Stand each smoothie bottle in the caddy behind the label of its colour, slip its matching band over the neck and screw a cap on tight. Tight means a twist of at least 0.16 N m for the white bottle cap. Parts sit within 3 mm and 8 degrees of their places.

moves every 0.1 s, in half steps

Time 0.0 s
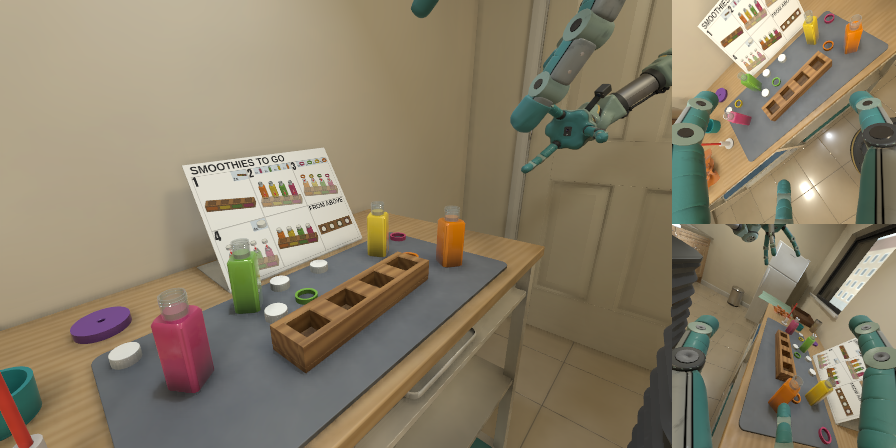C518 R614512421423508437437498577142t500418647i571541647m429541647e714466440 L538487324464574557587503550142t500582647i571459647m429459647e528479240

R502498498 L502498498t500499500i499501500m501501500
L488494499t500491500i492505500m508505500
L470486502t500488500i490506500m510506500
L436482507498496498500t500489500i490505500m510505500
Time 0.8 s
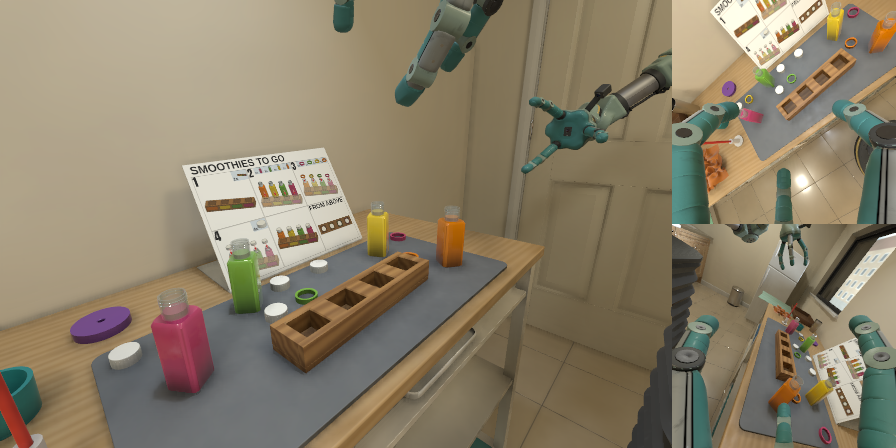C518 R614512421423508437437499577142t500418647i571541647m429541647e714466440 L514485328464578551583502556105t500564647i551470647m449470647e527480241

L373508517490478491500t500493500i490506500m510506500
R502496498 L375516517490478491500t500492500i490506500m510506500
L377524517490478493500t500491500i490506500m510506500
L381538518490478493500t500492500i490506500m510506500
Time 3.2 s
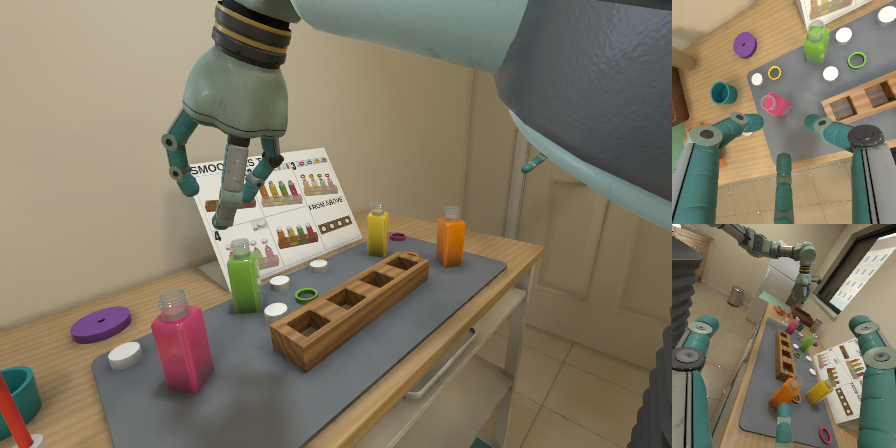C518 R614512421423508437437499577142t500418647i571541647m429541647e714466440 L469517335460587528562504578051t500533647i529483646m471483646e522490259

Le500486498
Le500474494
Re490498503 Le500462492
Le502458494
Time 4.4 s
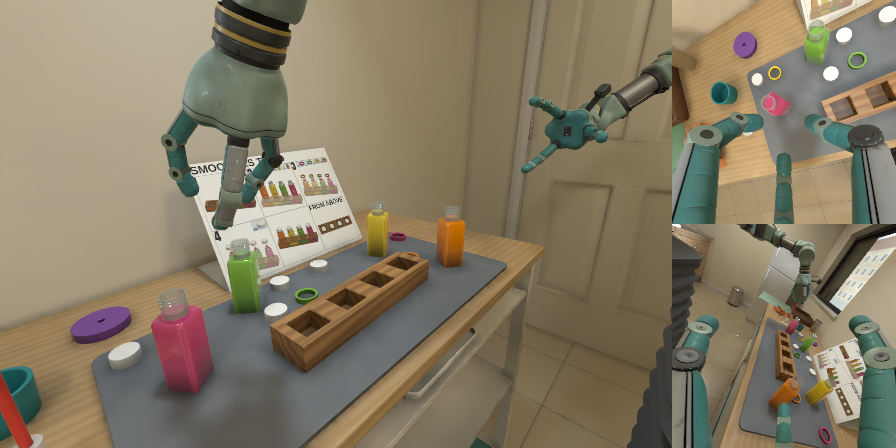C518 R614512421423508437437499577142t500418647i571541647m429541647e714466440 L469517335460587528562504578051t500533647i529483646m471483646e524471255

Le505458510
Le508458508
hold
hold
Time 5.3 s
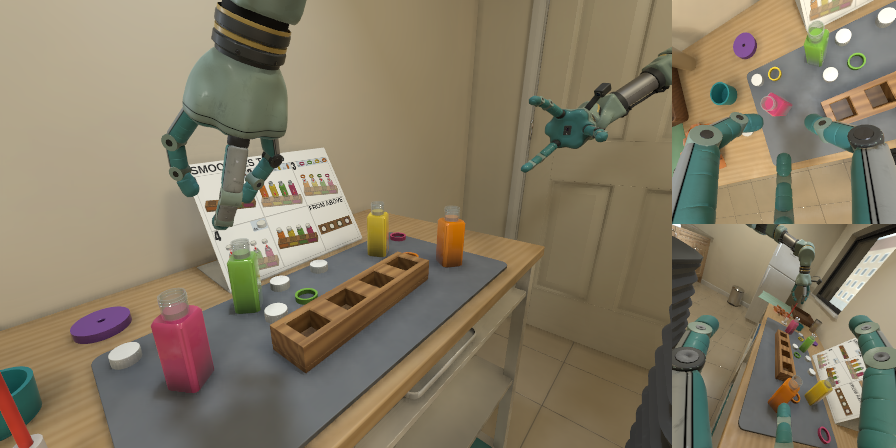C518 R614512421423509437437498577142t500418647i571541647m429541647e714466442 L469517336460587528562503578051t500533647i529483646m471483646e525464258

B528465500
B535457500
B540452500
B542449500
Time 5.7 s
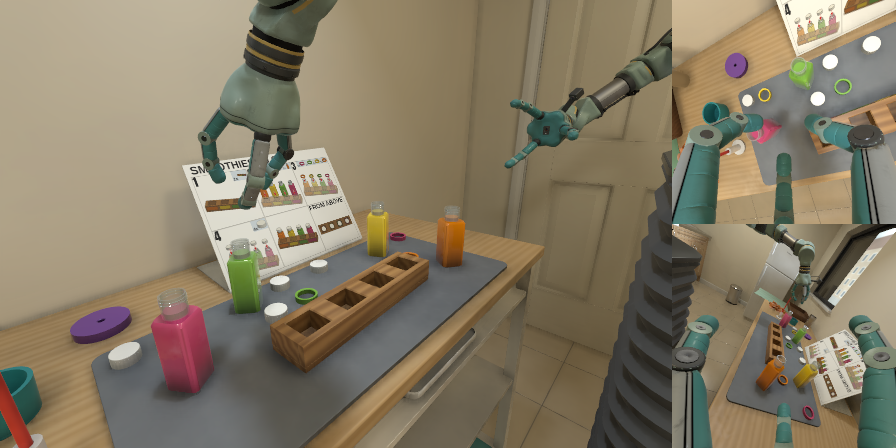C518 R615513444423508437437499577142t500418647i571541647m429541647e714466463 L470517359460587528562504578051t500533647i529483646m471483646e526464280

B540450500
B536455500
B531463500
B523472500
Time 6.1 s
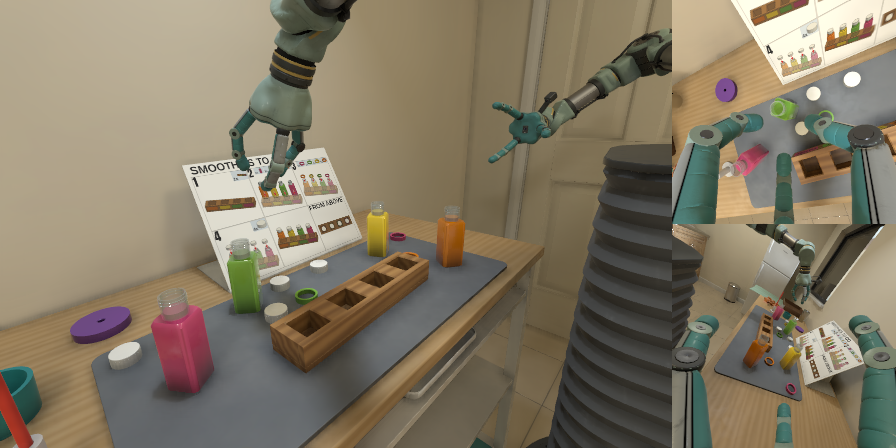C518 R616513468423508437436499577142t500418647i571541647m429541647e716466487 L472517383460587527562504578051t500533647i529483646m471483646e527464302

B514482500
hold
hold
hold
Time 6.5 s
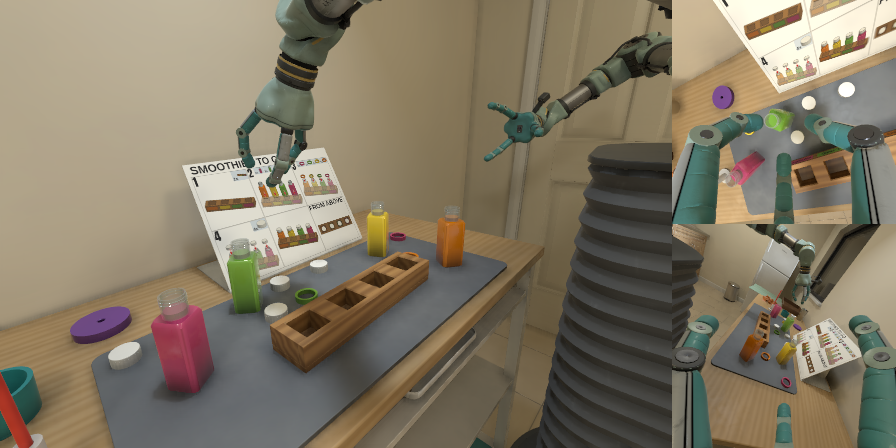C518 R616512473423508437436498577142t500418647i571541647m429541647e717466493 L472517388460587528562504578051t500533647i529483646m471483646e528464307

hold
hold
hold
hold
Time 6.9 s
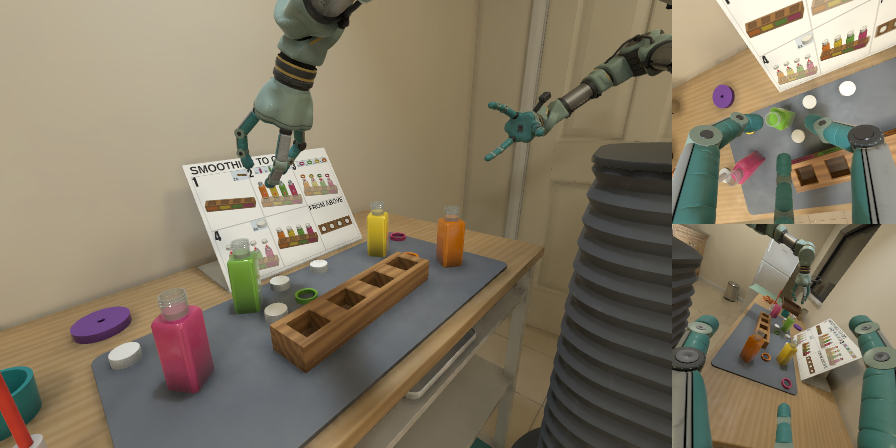C518 R616512473423508437436499577142t500418647i571541647m429541647e716466493 L472517387460587528562503578051t500533647i529483646m471483646e528464308

hold
hold
hold
hold
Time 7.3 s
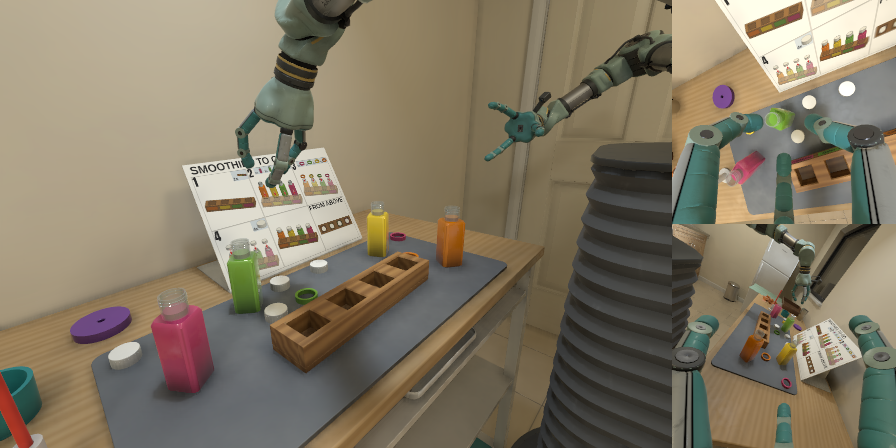C518 R616512473423508437436498577142t500418647i571541647m429541647e716466493 L472517388460587528562504578051t500533647i529483646m471483646e528464308

hold
L490488497498494492500
L480480493495486482500
L470478492492476470500
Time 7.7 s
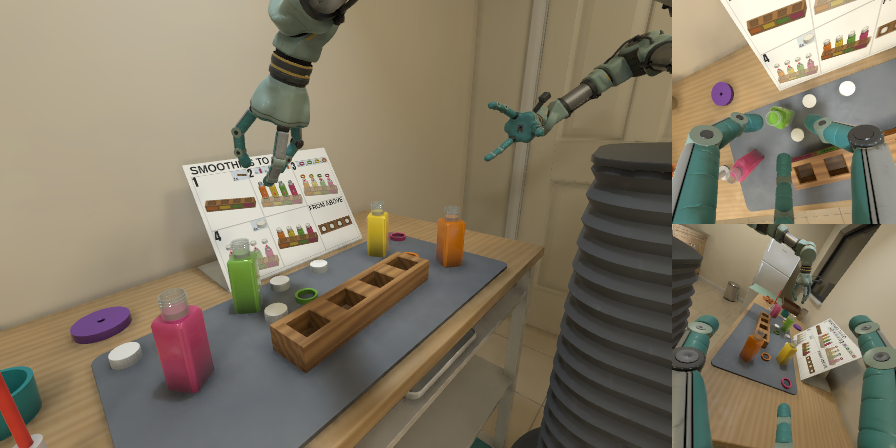C518 R616512473423508437437499577142t500418647i571541647m429541647e716466493 L470516387463589526560502580051t500533647i529483646m471483646e527463311

L468488492488466459500
L470496492488456455500
L474504493490446457500
L481510489494434466500
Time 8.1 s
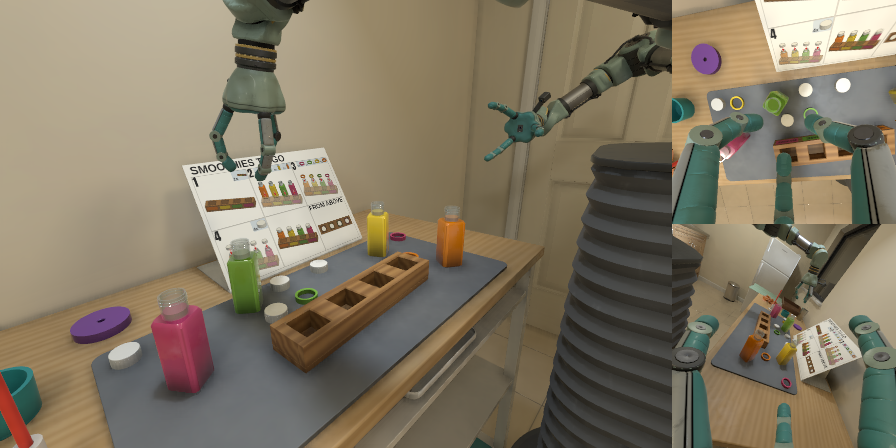C518 R616512473423508437437499577142t500418647i571541647m429541647e716466493 L465515386483598513538495592051t500533647i529483646m471483646e526460329

L487522485499416474500
L491534481505398482500
L493546482509384488500
L491552483513380491500
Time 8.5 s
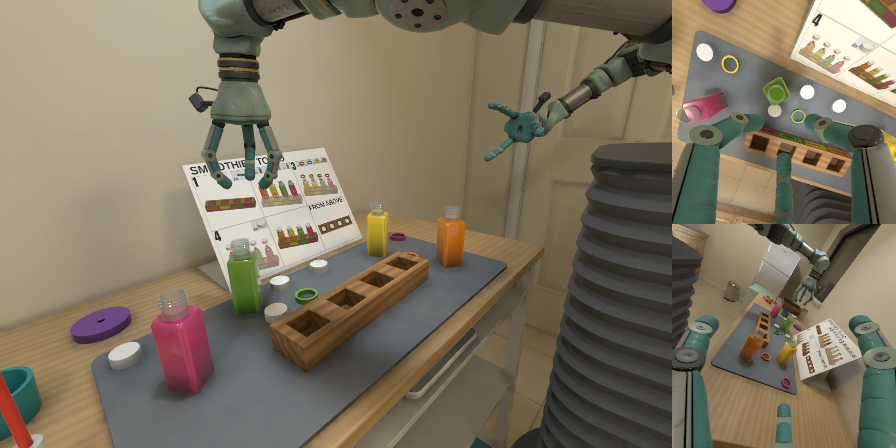C518 R616512473423508437437499577142t500418647i571541647m429541647e716466492 L463520384491599507489492599051t500533647i529483646m471483646e526465338

L487554489521378489500
L482552495531384486500
L478548499545402482500
L476542499555422483500
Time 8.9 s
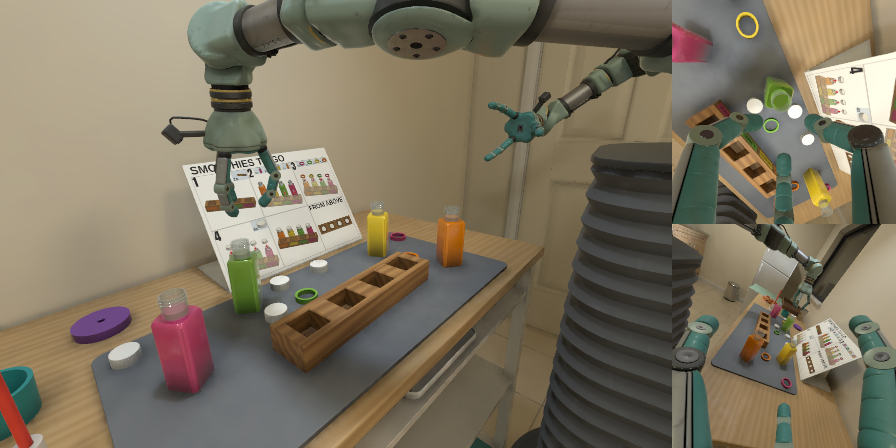C518 R616512473423508437437499577142t500418647i571541647m429541647e716466492 L460530383492598518421483559051t500533647i529483646m471483646e524472334

L480544495557446485500
L486542495549464489500
L494540496530480492500
L500532498
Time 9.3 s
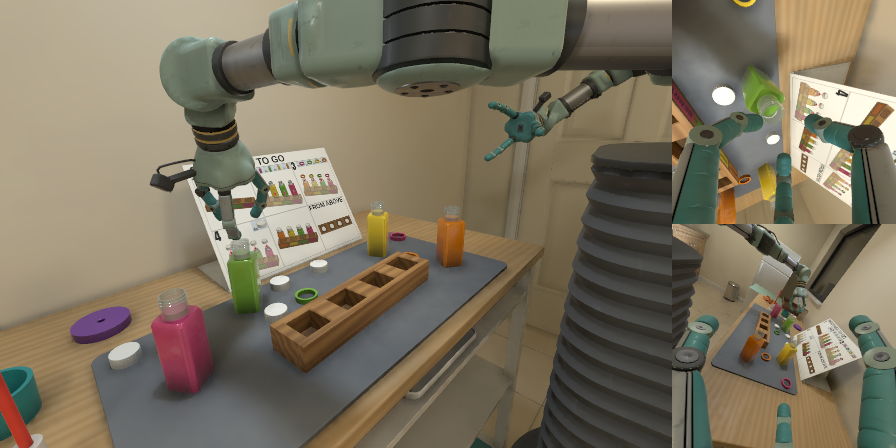C518 R616512473423508437436498577142t500418647i571541647m429541647e716466492 L456538383492590543407477530051t500533647i529483646m471483646e523482323

L504520500
hold
hold
hold
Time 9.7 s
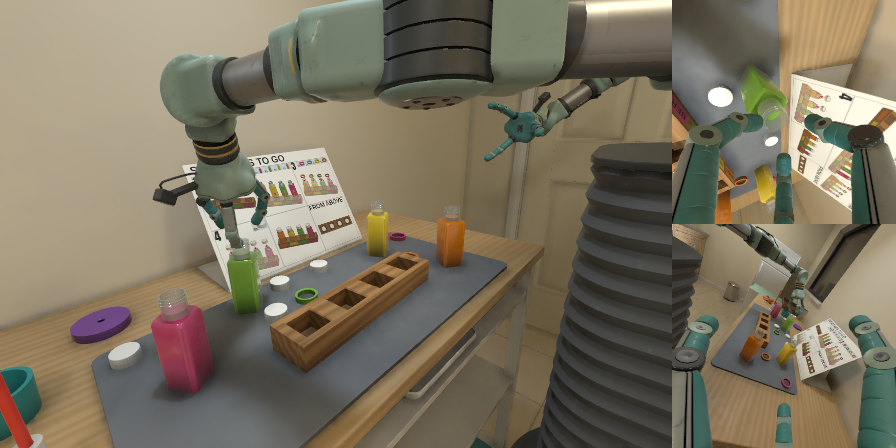C518 R616512473423508437436499577142t500418647i571541647m429541647e716466493 L456541384492589545407478528051t500533647i529483646m471483646e523484323

hold
L502496498
L502498498
L502506498
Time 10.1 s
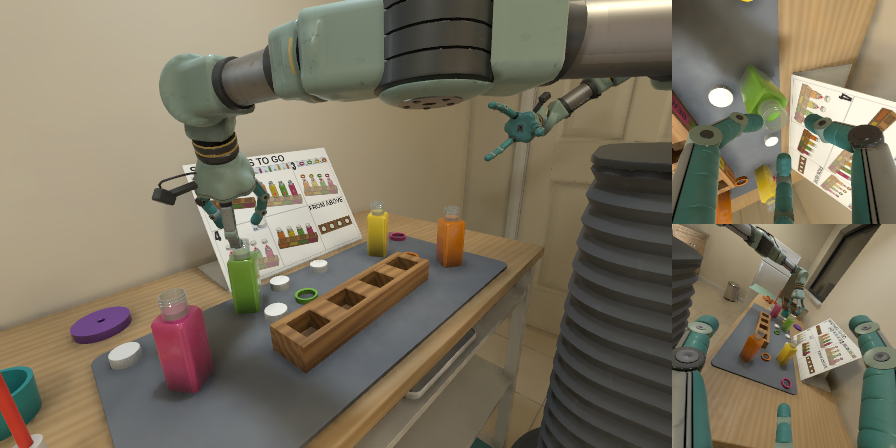C518 R616512473423508437436498577142t500418647i571541647m429541647e716466492 L456541383492589545407478528051t500533647i529483646m471483646e523484323

L502514498
L502526496500500502500
L502532498t500496500i496502500m504502500
L504532496t500496499i496502499m504502499
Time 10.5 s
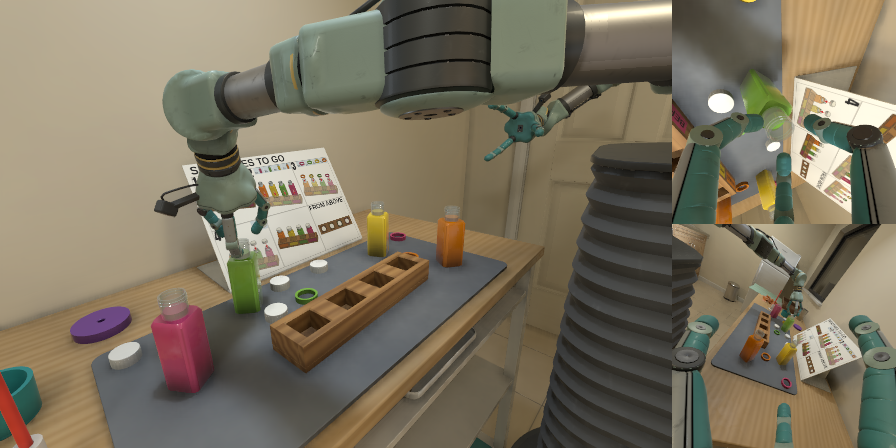C518 R616512473423508437437499577142t500418647i571541647m429541647e716466492 L456546383491589544407477528048t500531647i528484646m472484646e523486323

L502522498t500491497i490506497m510506497
L504514498t500493500i495503500m505503500
Lt500490501i492505501m508505501
L504502500t500492502i493504502m501501502
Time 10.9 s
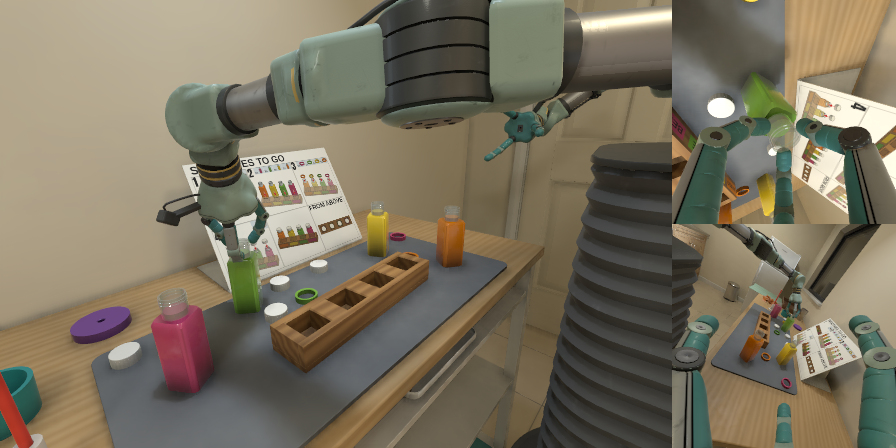C518 R616512473423508437436498577142t500418647i571541647m429541647e716466492 L456549383491589544407477528032t500523647i521488647m479488647e523488323

Lt500499498i496502498m504503498
Lt500493495i489506493m512507493
Lt500487491i482511488m520511488
Li483510490m518510490
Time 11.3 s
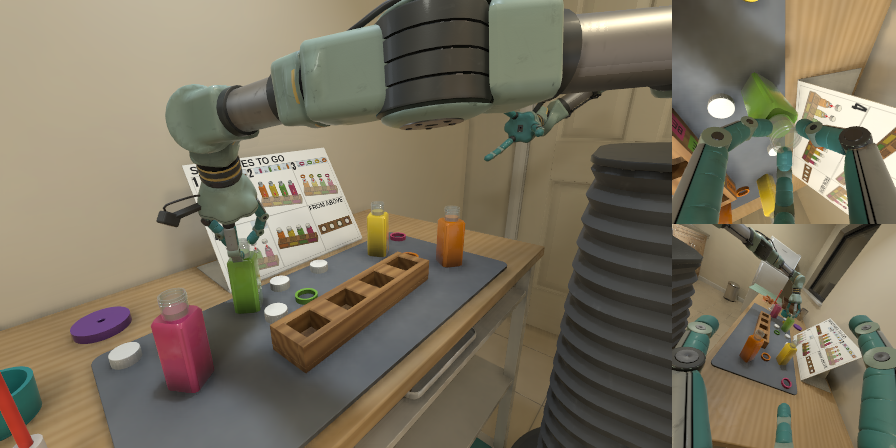C518 R616512473423508437436498577142t500418647i571541647m429541647e716466493 L456549383491589544407477528030t500523645i520489645m480489645e523488323

L504492498t500492496i490506495m511506494
L504476498m511505495
L506456498502498500500
L518428495500490500500t500491496i487506494m512508494
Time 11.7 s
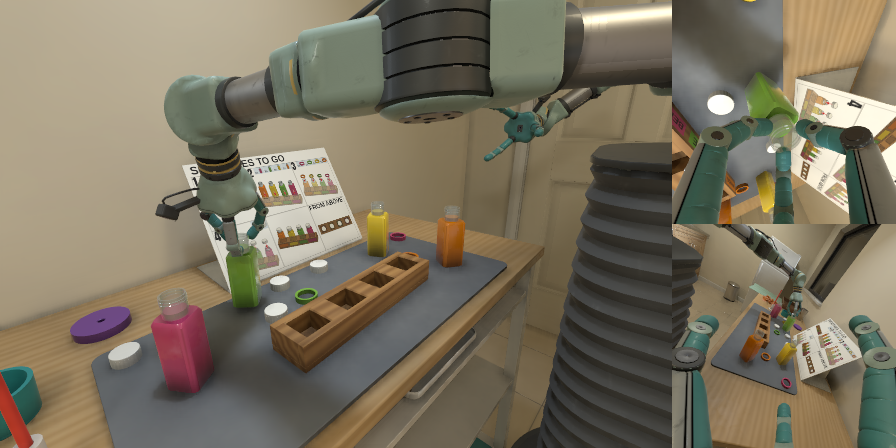C518 R616512473423508437436499577142t500418647i571541647m429541647e716466492 L456545383491589544407477528029t500523645i520490645m481488645e523487323

L535412488498482498500t500489496i485507493m514509493
L555412483496470498500t500488494i483508491m516511491
L569428480494464496500
L581448478494458496500
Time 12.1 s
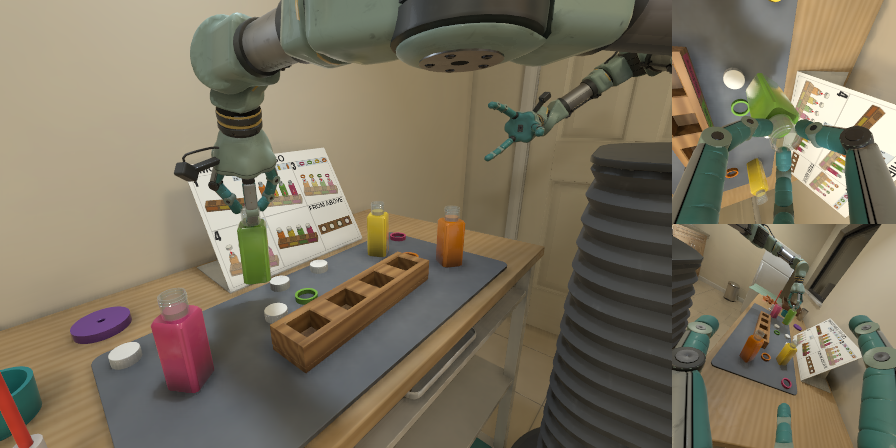C518 R616512473423508437436498577142t500418647i571541647m429541647e716466492 L465532380485591540403479511029t500522644i519489645m481488645e525478310

L587462477496456496500t500488495
L591474477498456498500
L593480477498456498500e521482445
L595488475498456498500
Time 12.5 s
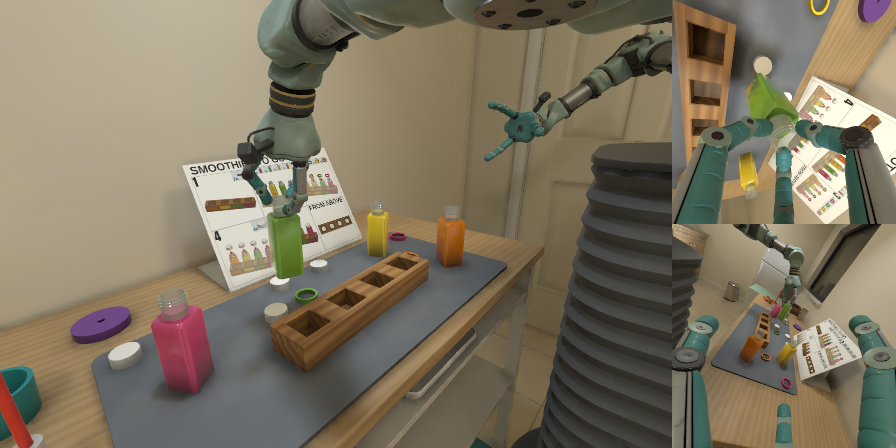C518 R616512473423508437436499577142t500418647i571541647m429541647e716466493 L478528377477591534403480488029t500522645i519489645m481488645e529475296

L595492475498456498500
L600500473500458500500
L599506475500464500500
L585516477502474500500
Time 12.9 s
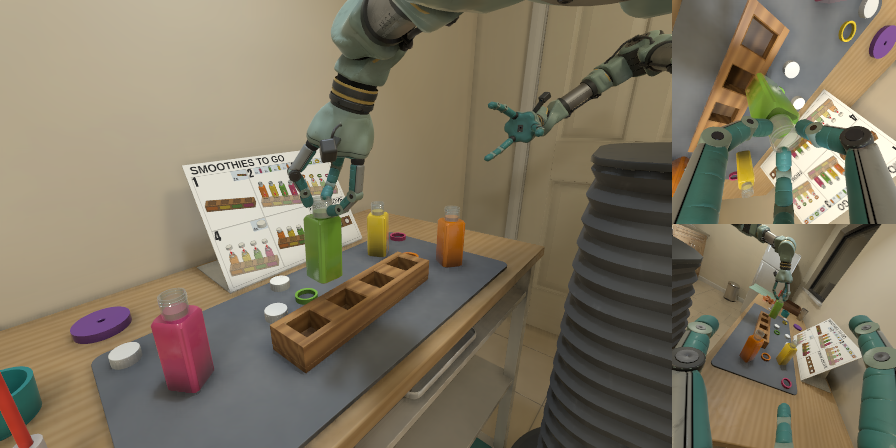C518 R616512473423508437436499577142t500418647i571541647m429541647e716466493 L495528372469591526409479464029t500522645i519489645m481488645e533474288

L565526483502486500500
L537532488500494500500
L518530495
L504518498
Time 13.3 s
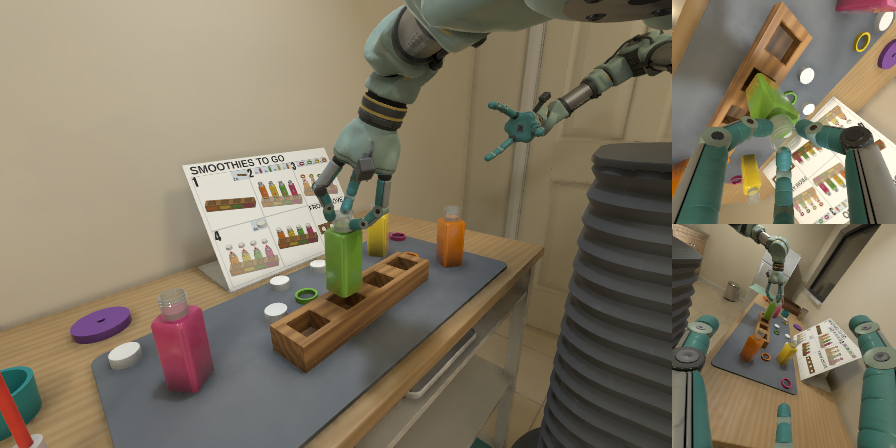C518 R616512473423508437436499577142t500418647i571541647m429541647e716466493 L503534369467591524412479458029t500522645i519489645m481488645e534477285

hold
Lm515512491
hold
hold
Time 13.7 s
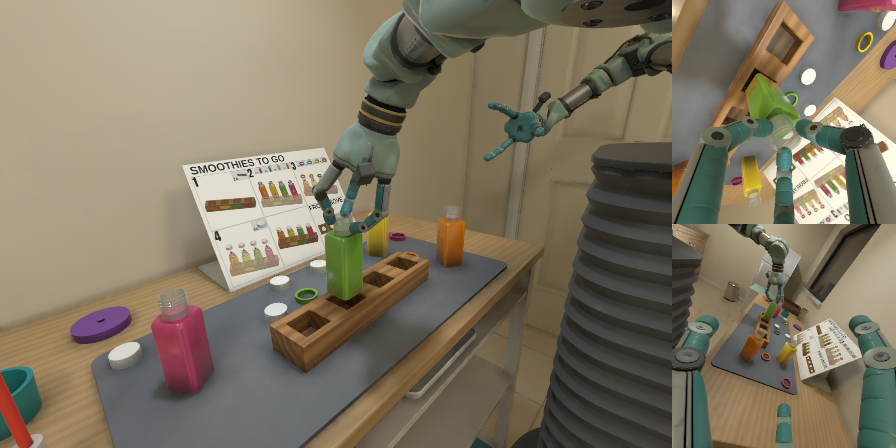C518 R616512473423508437436498577142t500418647i571541647m429541647e716466493 L503535370467591524412479458029t500523645i519489645m480489645e534477285

L502496498
L502498498500498498500
L500502498500496498500
L500502498502494496500
L500504498502494498500
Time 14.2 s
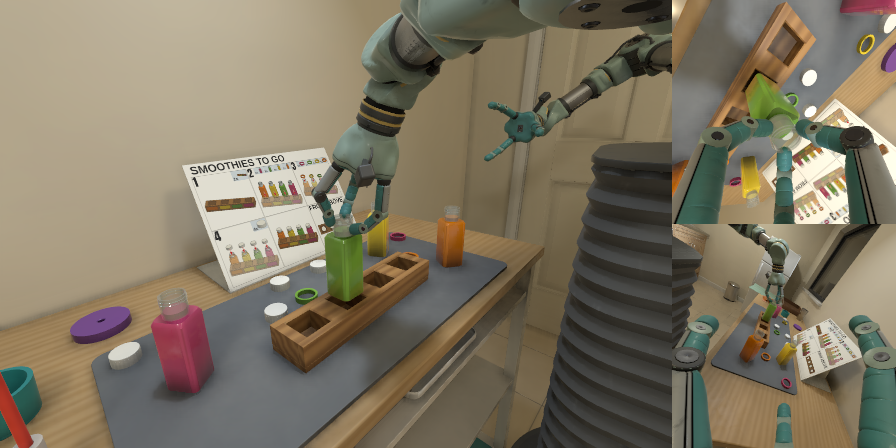C518 R616512473423508437437499577142t500418647i571541647m429541647e716466493 L503536369468592524412481456029t500523645i519489645m480489645e533477286

L502504498
L504508498500498500500
L504510498
L502510498
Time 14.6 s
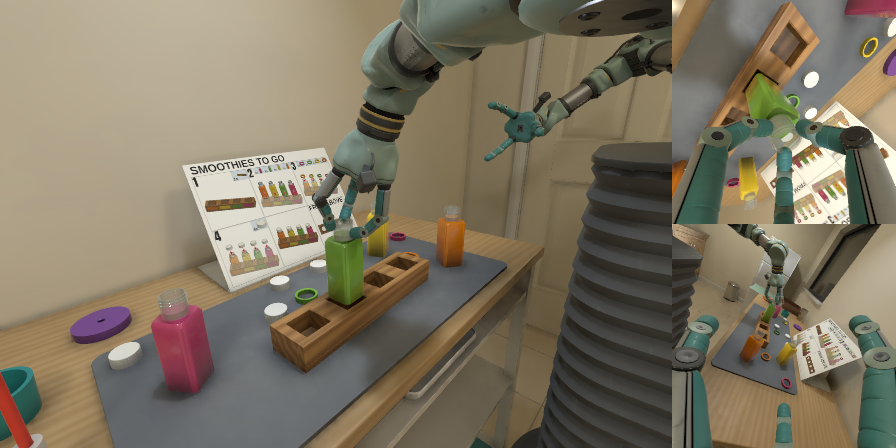C518 R616512473423508437436499577142t500418647i571541647m429541647e716466493 L503538369468592524413481455029t500523645i519489645m480489645e533478286

L502510498
L502510498
L502510498
L502510498
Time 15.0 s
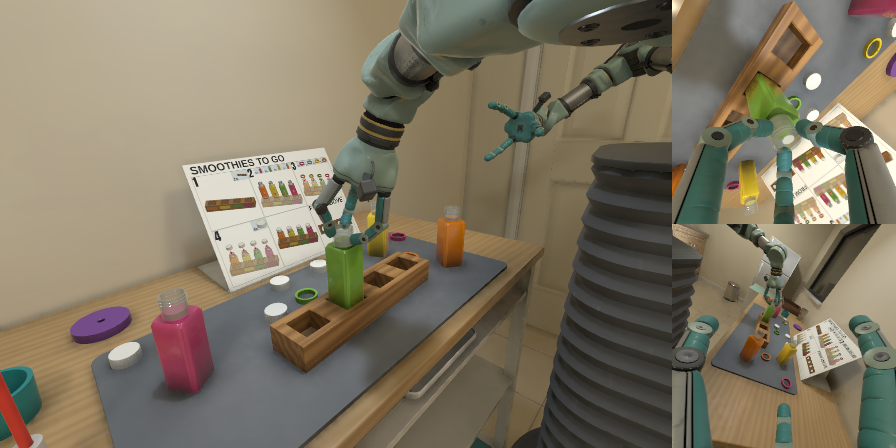C518 R616512473423508437436499577142t500418647i571541647m429541647e716466493 L503540369468592524413481455029t500523645i519489645m480489645e533479286

L502510498
L502510498
L502510498
L502510498
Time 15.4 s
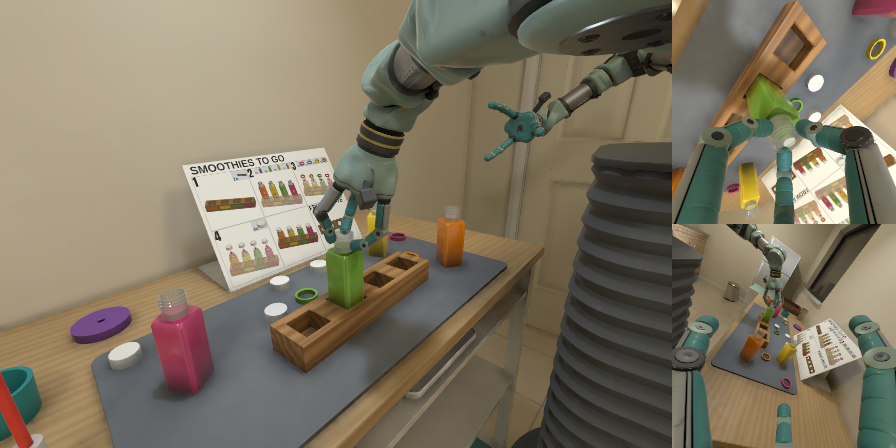C518 R616512473423508437436499577142t500418647i571541647m429541647e716466493 L503543369468592524413481455029t500523645i519489645m480489645e533480286

L502510498
L502508500
L502508500
L502508500
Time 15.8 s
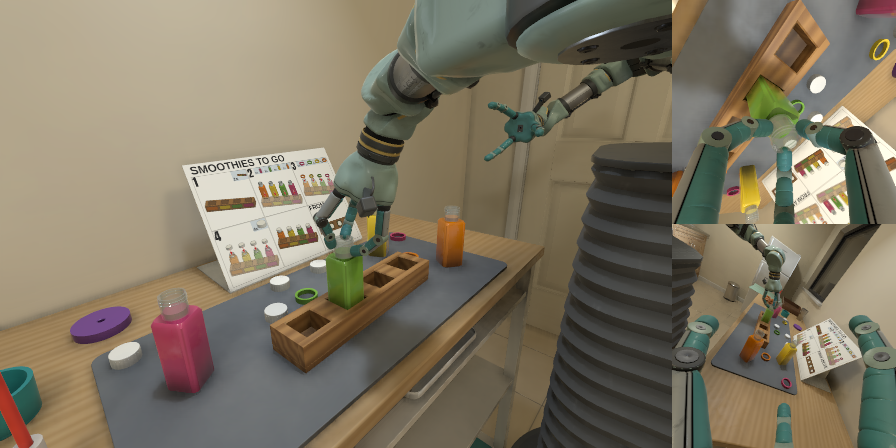C518 R616512473423508437437499577142t500418647i571541647m429541647e716466493 L503545369468592524413481455029t500523645i519489645m480489645e533481286

L502508498
L502506498
hold
hold
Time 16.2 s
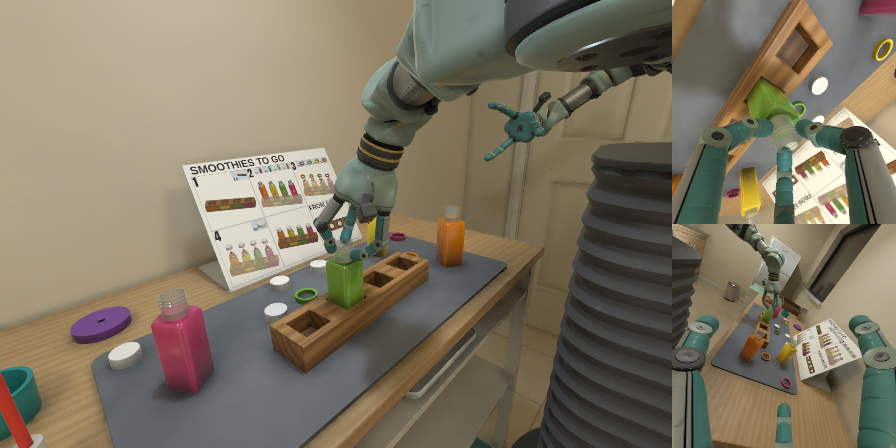C518 R616512473423508437436499577142t500418647i571541647m429541647e716466493 L503547369468592524413481455029t500523645i519489644m480489645e533481286

Lt500489495i485508492
L502496498t500495498i492504497m508506497
L502494498t500501500i500499500m500500501
L502492498t500501500i501499500m499499500
Lt500502500i502498500m498499500
Lt500503500i503498500m497499499
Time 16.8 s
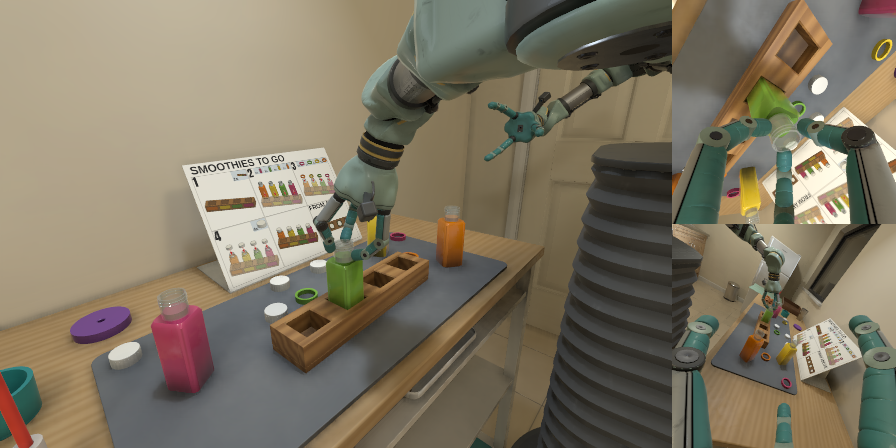C518 R616512473423508437437499577142t500418647i571541647m429541647e716466493 L503546369468592524413481455033t500525645i521488645m478488646e533481286

Lt500503500i503498500m497499500
hold
L502494498t500503500i504498500m497498500
L502476498t500504501i504498501m496497501e500486502
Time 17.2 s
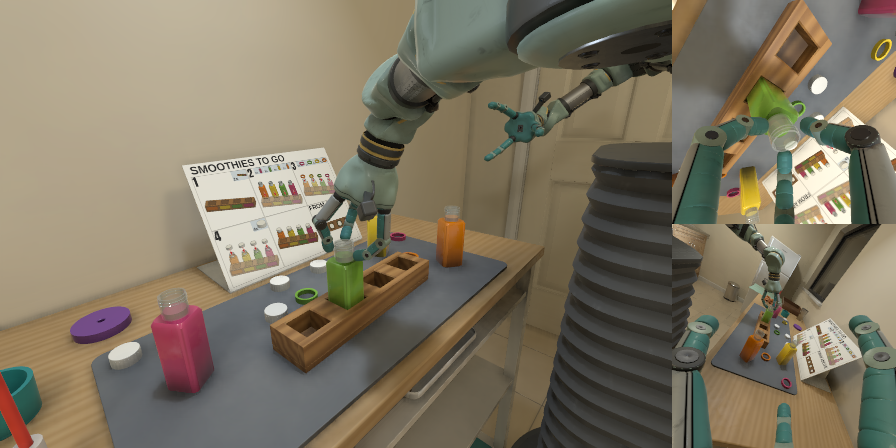C518 R616512473423508437436498577142t500418647i571541647m429541647e716466493 L503546369468592524413481455039t500528645i523486645m476487645e533481286

L504454502t500504501i504498501
L509442525502502502500t500503501i503498501
L517444551504506502500
L528458584508514502500i502499501
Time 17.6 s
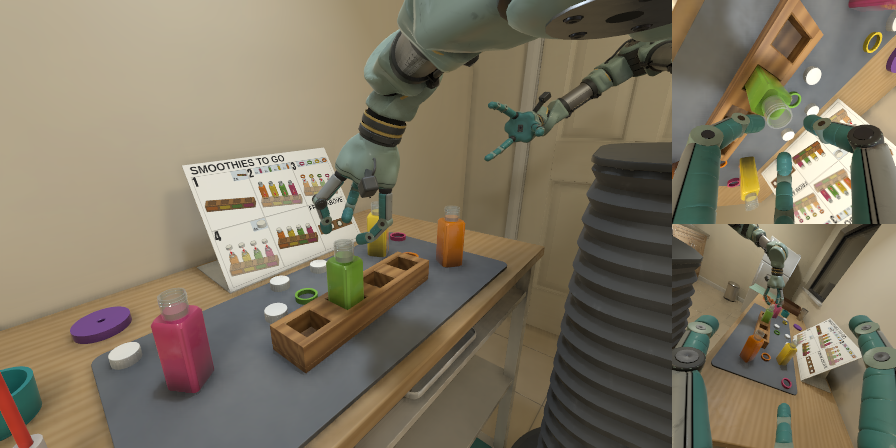C518 R616512473423508437436498577142t500418647i571541647m429541647e716466493 L504539371468591525413481455048t500532646i528484646m472484646e532477288

L534474606510520503500t500501500m499499500
L538486622510526503500e467486590
L539494624508530502500e471484601
L541496626504532502500
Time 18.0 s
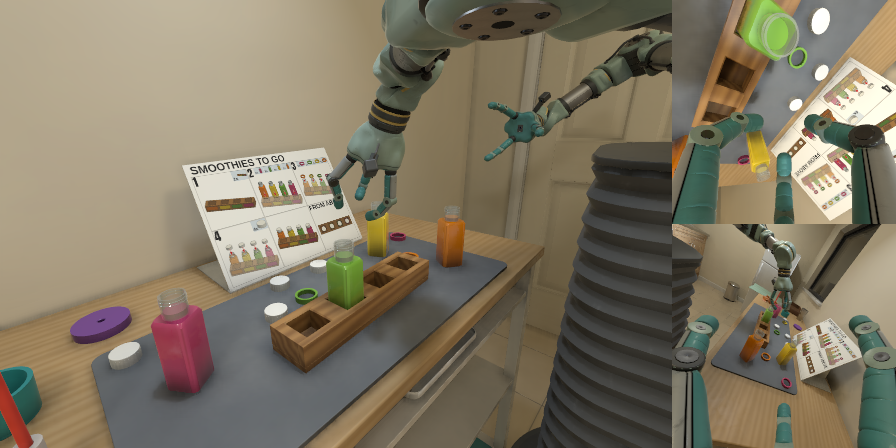C518 R616512473423508437437499577142t500418647i571541647m429541647e716466493 L511534394471589534407482468050t500533646i529483647m471484646e527474303

L541498624502532502500
L541496626502530500500
L539498624502530502500
L539502624498528502500
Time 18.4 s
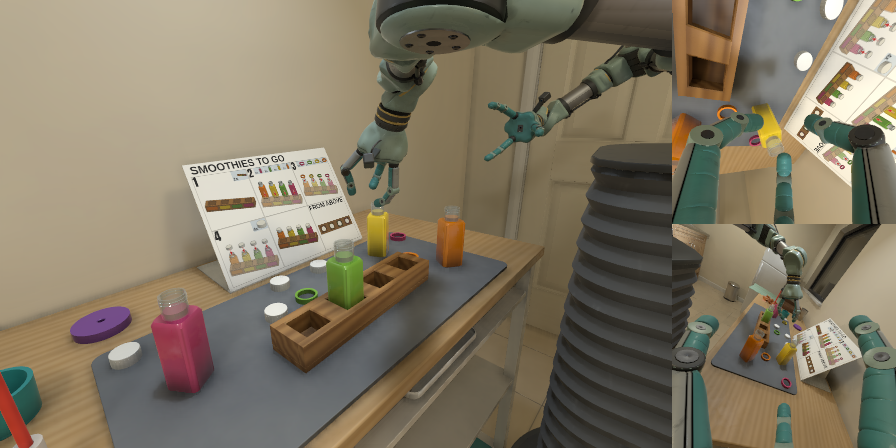C518 R616512473423508437437498577142t500418647i571541647m429541647e716466492 L517534413476589539403482483051t500533646i529483647m471483646e524473323

L540504622496524506500
L536512610494516506500e511494625
L531522590
L519530555498504502500
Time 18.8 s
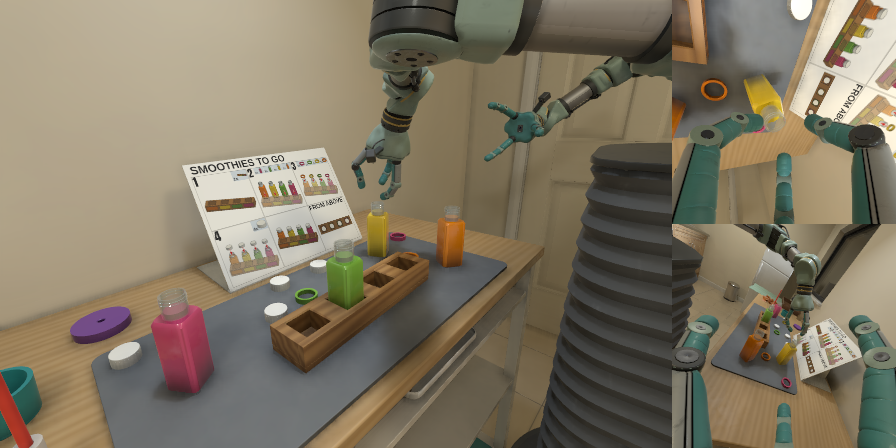C518 R616512473423508437437499577142t500418647i571541647m429541647e716466492 L524536435479590539402479497051t500533646i529483647m471483646e525472345

L509532523
L500522502
hold
L500500496
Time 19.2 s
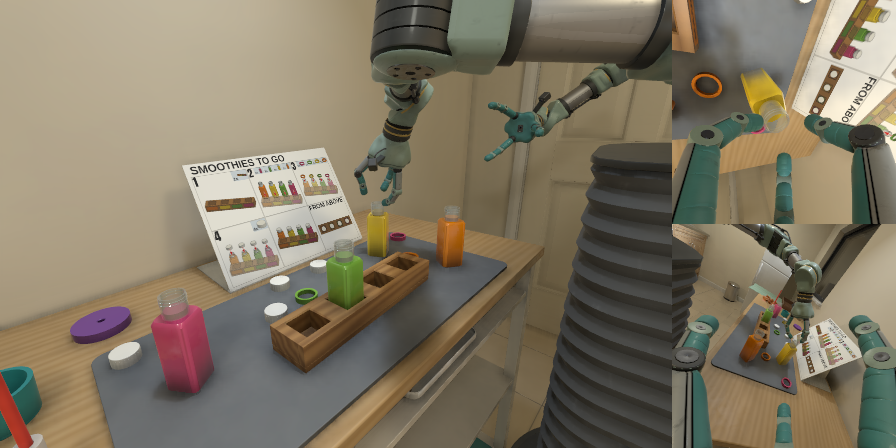C518 R616512473423508437437498577142t500418647i571541647m429541647e716466492 L525542440479590539402478499051t500533646i529483647m471483646e526475348

hold
hold
L502504498500500502500
L502514498
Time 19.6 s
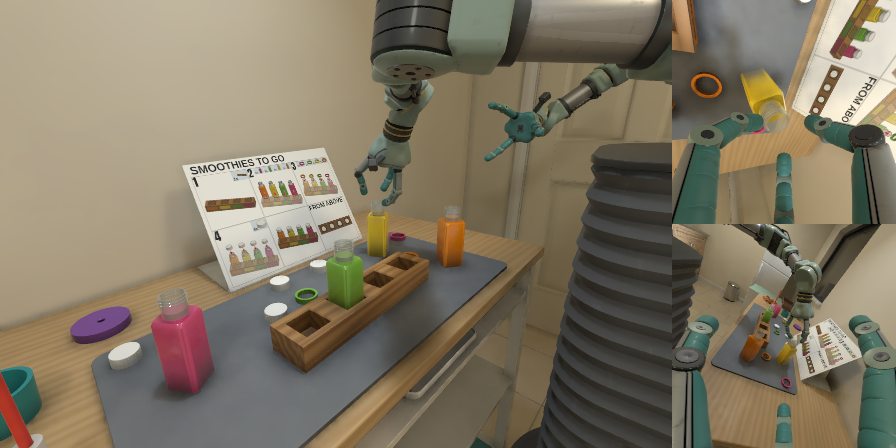C518 R616512473423508437437499577142t500418647i571541647m429541647e716466492 L526542440479590539402478498051t500533646i529483647m471483646e526475349

L502526498
L502530498t500497500i496502500m503502500
L500528498t500498500i496502499
L500522498t500493498i490506497m509505497
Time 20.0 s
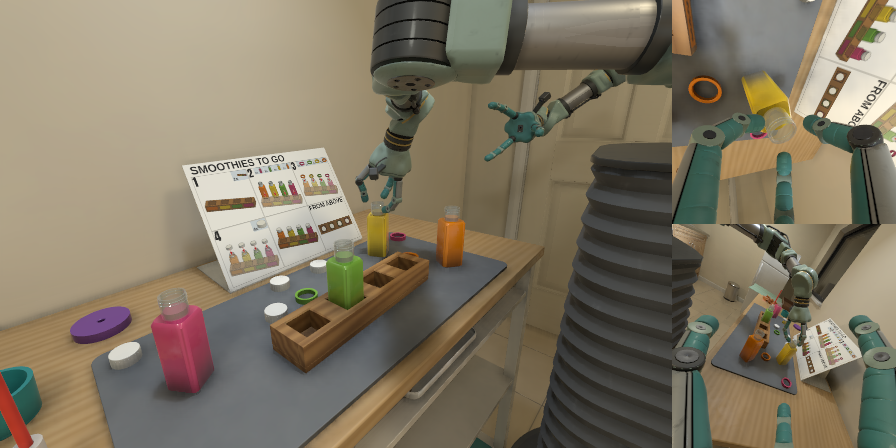C518 R616512473423508437437499577142t500418647i571541647m429541647e716466492 L526546440479590539403477498048t500532646i527484647m472484646e526478349

L500514498t500494500i495503500m505503500
Lt500490501i491505501m509505501
L500502496t500491501i503498501m507504501
Lt500500499i498501499m501501499
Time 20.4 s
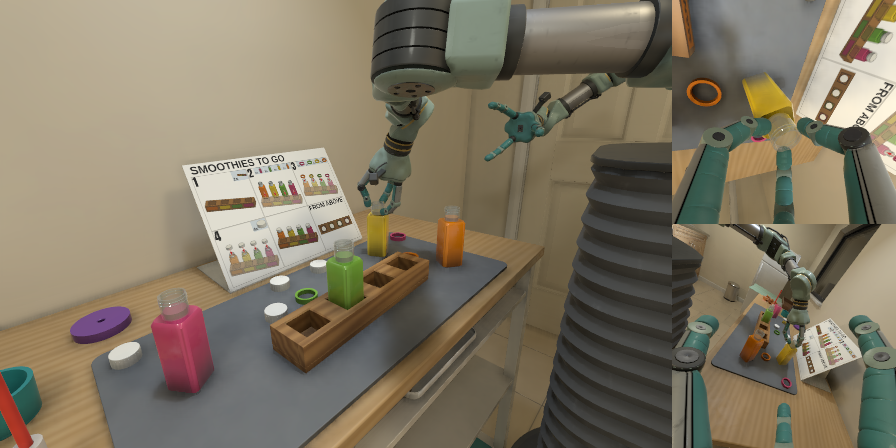C518 R616512473423508437436498577142t500418647i571541647m429541647e716466492 L526549440479590539403477499032t500524647i521487647m480488647e526480350

Lt500495496i490507495m508505495
Lt500488493i481512490m515509490
Lt500490496i487508494m511506494
L500494498
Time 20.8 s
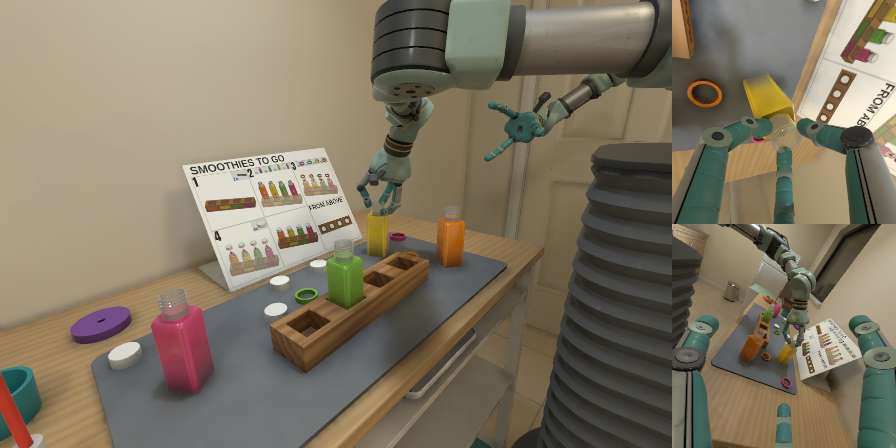C518 R616512473423508437436499577142t500418647i571541647m429541647e716466493 L526549440479590539403478499030t500524646i520489645m481489645e526480350

L500478498
L500456494
L499428478500506500500t500490496i487508494m511507495
L496410458500510500500t500489495i485509492m513508494
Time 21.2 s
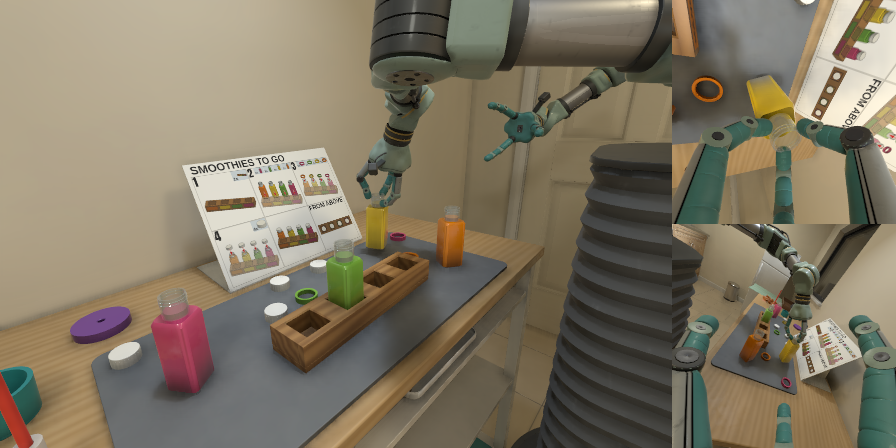C518 R616512474423508437436499577142t500418647i571541647m429541647e716466492 L526542439479590539403478500029t500524645i520489645m481489645e526477348

L492410425498518500500t500487494i483510491m515509492
L487422399496524500500t500486494i482511490m516510492
L482446379496530500500e496474380
L481462371496532498500e503484372
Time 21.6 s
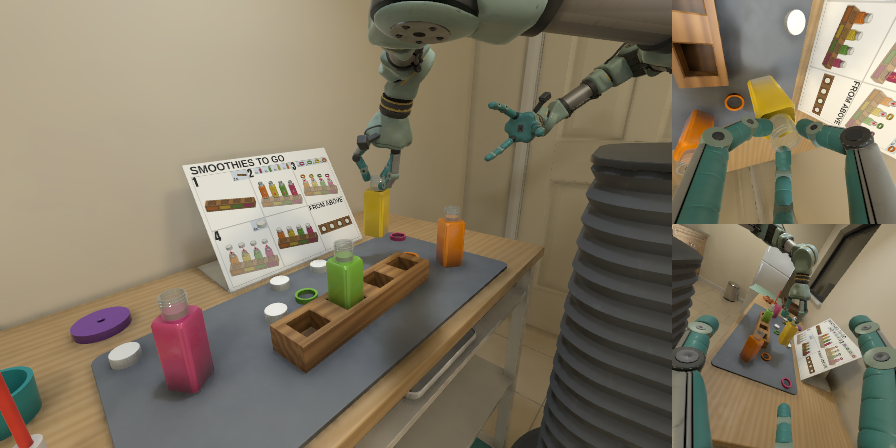C518 R616512473423508437436498577142t500418647i571541647m429541647e716466492 L523529422485590540404477515029t500523645i519489645m482489645e524469331

L481480367496532498500
L481488365496532498500
L483496367498530498500
L485504373498526500500m514511492
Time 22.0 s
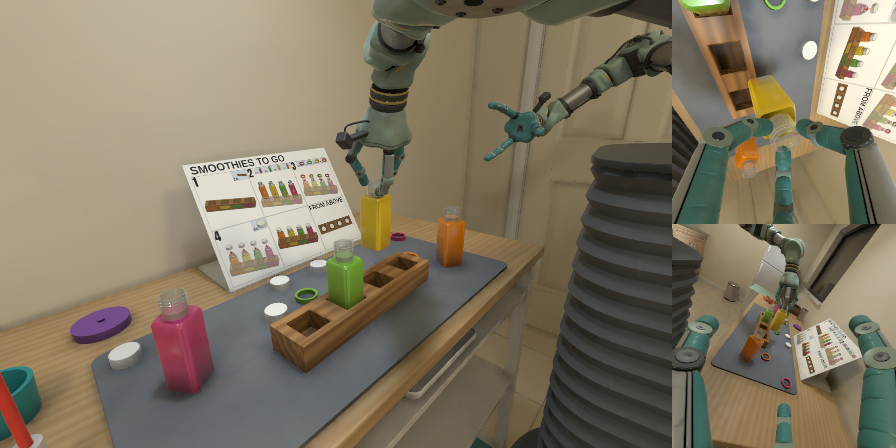C518 R616512473423508437436499577142t500418647i571541647m429541647e716466492 L520528401493591540407479531029t500523645i520489645m482489645e527470307

L488516393500518500500
L490526419
L494532454
L499532480498502500500
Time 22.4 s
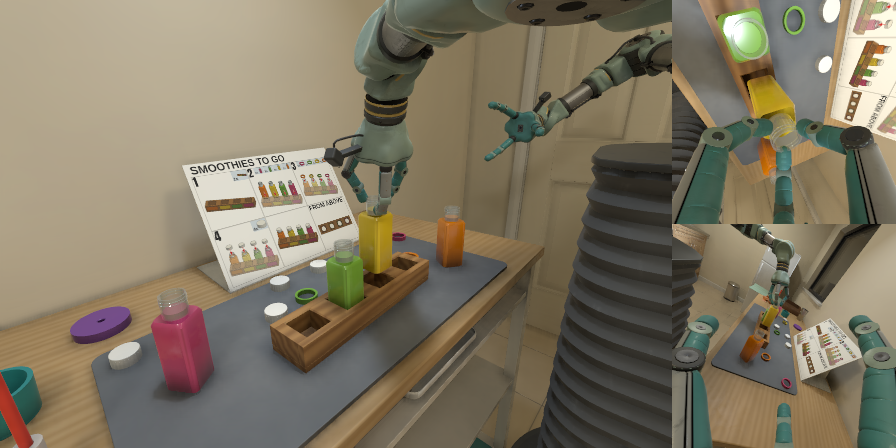C518 R616512473423508437437498577142t500418647i571541647m429541647e716466492 L518533385496591541410479539029t500523645i519489645m482489645e531475292

L502520496
hold
hold
hold
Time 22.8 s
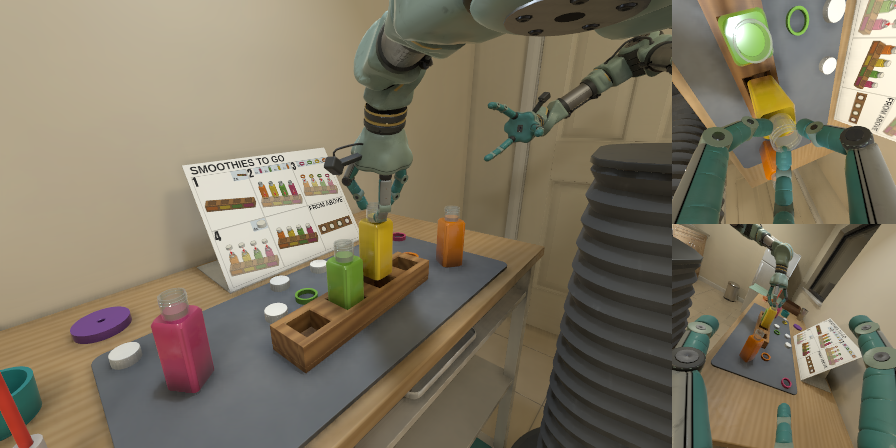C518 R616512473423508437436499577142t500418647i571541647m429541647e716466492 L518535385497592540410479539029t500523645i519489645m482489645e531476292

hold
L502498500500496500500
L502500500498492500500
L502504502496490500500
